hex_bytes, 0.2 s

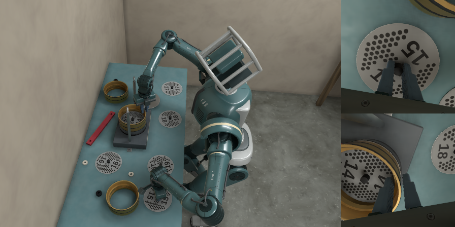R -82 1215 1127, -2 100 0, 90 2 45, 17. L 7 1333 670, -1 100 0, -28 0 96, 14. Base. Camera 1353, 4 74 67, 100 -5 0

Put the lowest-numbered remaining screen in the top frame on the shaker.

82E829747800800800CA77E18C272E800800800FFB800800800
